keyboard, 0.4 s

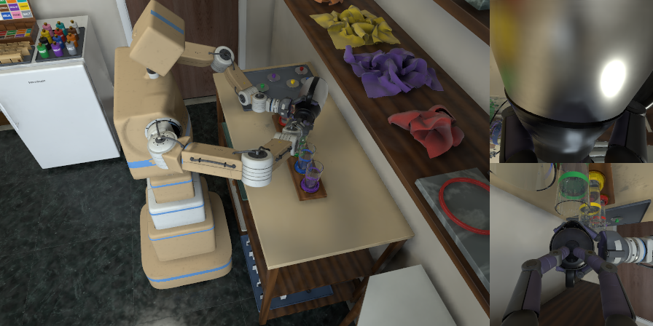R 253 974 1028, 33 45 83, -93 0 37, 5, tips 0 -11 146, 0 11 147. L 304 977 1087, 95 -4 -31, 3 -97 22, 75, tips 0 45 145, 0 -46 145. Base. Camera 1205, 1 77 64, 100 -2 0

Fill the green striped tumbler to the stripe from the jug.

L> x15
